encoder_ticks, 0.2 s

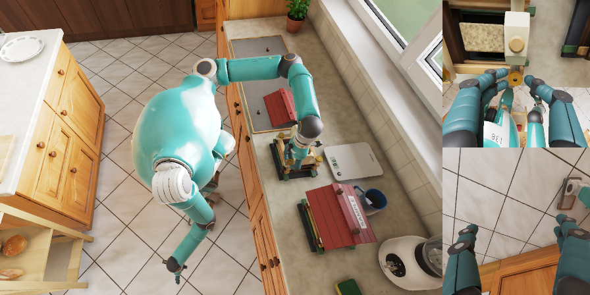R joints 34 1 143 67 164 53 -35, 3 -435 414, 1 0 -100, 0 100 0, 126, tips 0 -75 146, 12 74 147, -12 74 147. L joints 109 36 -71 94 -79 93 10, 427 -17 1030, 0 0 -100, 30 -95 0, 26, tips 0 22 146, 12 -22 147, -12 -21 146. Torso joints 465. Base. Camera 234 -480 1866, -9 49 -86, 98 18 0
2434,2056,3676,2811,3916,2655,1650,126,0,-75,146,12,74,147,-12,74,147,3289,2454,1235,3121,1148,3108,2165,26,0,22,146,12,-22,147,-12,-21,146,465,0,0,2048

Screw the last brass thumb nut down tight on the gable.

2434,2056,3676,2811,3916,2656,1650,126,0,-75,146,12,74,147,-12,74,147,3281,2472,1236,3110,1150,3115,2130,27,0,22,146,12,-22,147,-12,-21,146,465,0,0,2048
